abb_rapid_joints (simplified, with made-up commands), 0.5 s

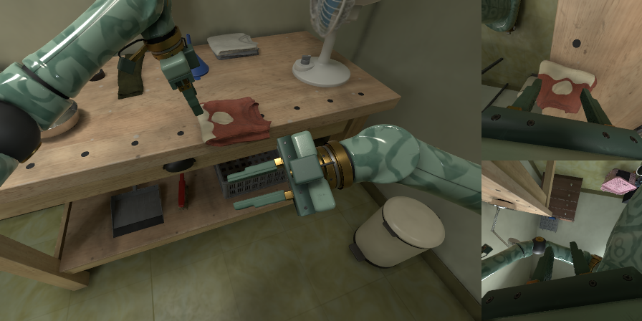R joints 64 49 -62 132 -79 43 102, 349 2 1008, -14 96 -25, -88 -24 -41, 30. L joints 91 21 -59 73 121 -125 19, 614 111 986, 8 -23 -97, 95 31 0, 70. Torso joints 249. Base. Head 0 50. Camera 181 0 1279, 64 0 -77, 0 -100 0
T_ROB_R: MoveAbsJ [64.1,49.4,-62.4,132.1,-79.4,42.8,102.4], v10, fine, tool0;
T_ROB_R: g_MoveTo 29.9;
T_ROB_L: MoveAbsJ [90.8,21.2,-58.5,73.5,120.9,-124.5,19.2], v10, fine, tool0;
T_ROB_L: g_MoveTo 69.6;
Set_torso [249.3];
Set_base [0.0,0.0,0.0];
Set_head [0.0,50.0];

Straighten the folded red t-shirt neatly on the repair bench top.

T_ROB_R: MoveAbsJ [60.7,48.5,-62.3,132.0,-46.0,-0.8,82.3], v300, fine, tool0;
T_ROB_L: MoveAbsJ [90.7,21.2,-58.5,73.4,120.8,-124.5,19.1], v10, fine, tool0;
Set_base [-0.1,0.0,0.0];
